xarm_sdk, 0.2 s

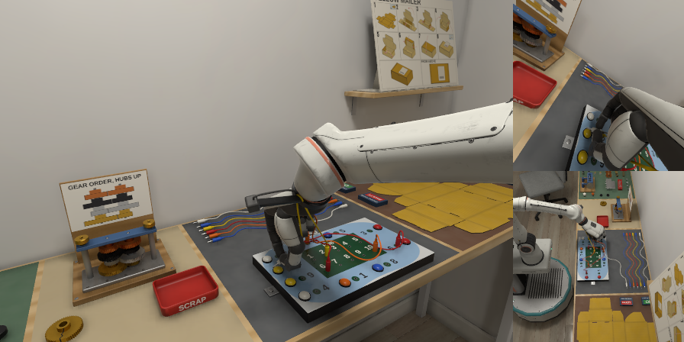R 553 6 37, 1 -4 -100, 98 -20 1, 0, tips 26 54 154, 26 78 157, 10 64 89, -14 61 79, -31 59 72. Base. Camera 90 312 419, 84 -45 -31, -48 -88 -3
arm.set_servo_cartesian([553.4, 6.1, 37.2, 179.2, 2.4, 78.3])
arm.set_gripper_position(0)
arm.move_thumb(26.0, 53.7, 154.2)
arm.move_index(26.4, 77.6, 156.7)
arm.move_middle(9.5, 64.4, 89.3)
arm.move_ring(-14.1, 60.6, 79.2)
arm.move_little(-31.3, 59.0, 72.4)
base.move(0.0, 0.0, 0.0)

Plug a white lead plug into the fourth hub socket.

arm.set_servo_cartesian([550.2, 7.0, 47.5, 178.7, 4.8, 76.7])
arm.move_thumb(25.2, 57.8, 152.4)
arm.move_index(27.6, 70.6, 153.4)
arm.move_ring(-14.2, 60.9, 78.8)
arm.move_little(-30.3, 59.0, 73.0)
